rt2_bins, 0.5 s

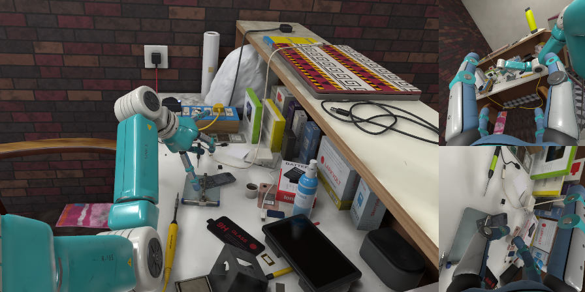R 572 -540 96, 33 -68 -66, -51 -71 48, 13, tips 0 -13 123, 96 0 109, 0 13 123, -97 0 108. L 339 61 326, 8 -99 -7, -95 -10 31, 126, tips 0 73 123, 73 0 123, 0 -73 123, -73 0 123. Camera -131 -443 528, 85 -16 -51, -14 -99 7

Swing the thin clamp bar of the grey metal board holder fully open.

0 134 125 108 177 171 151 228 128 128 128 128 128 128 128 128 128 128 128 128 128 128 128 128 128 128 0 128 128 128 128 128 128 128 128 128 128 128 128
